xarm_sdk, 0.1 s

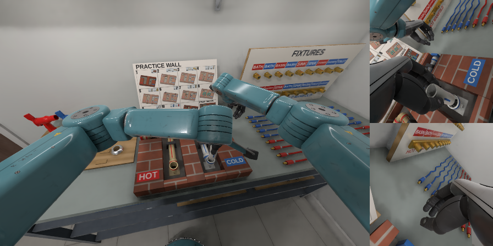R 646 -252 98, -1 -3 -100, 28 -96 2, 11, tips 16 34 124, 24 60 125, 7 60 125. L 417 -106 145, -1 1 -100, -94 34 1, 21, tips 16 -28 124, 25 -64 125, 6 -64 125. Base. Head 0 43. Camera 155 0 508, 73 0 -68, 0 -100 0
right.set_servo_cartesian([645.7, -251.6, 97.6, 178.7, 1.1, 16.0])
right.set_gripper_position(100)
right.move_thumb(15.6, 34.0, 124.2)
right.move_index(24.0, 60.3, 125.4)
right.move_middle(6.7, 60.5, 124.9)
left.set_servo_cartesian([417.0, -105.7, 144.9, 179.6, 0.2, -109.7])
left.set_gripper_position(182)
left.move_thumb(15.7, -28.2, 124.2)
left.move_index(24.6, -63.8, 125.2)
left.move_middle(6.4, -63.6, 125.0)
base.move(0.0, 0.0, 0.0)
head.move(-0.1, 43.0)

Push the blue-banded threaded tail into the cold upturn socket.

right.set_gripper_position(101)
right.move_thumb(15.6, 33.8, 124.2)
right.move_index(24.3, 60.0, 125.6)
right.move_middle(6.6, 59.9, 124.8)
left.set_servo_cartesian([416.2, -104.5, 132.9, 179.8, 0.8, -109.7])
left.set_gripper_position(50)
left.move_thumb(17.6, -46.1, 119.2)
left.move_index(22.6, -54.8, 123.2)
left.move_middle(6.1, -56.2, 122.3)
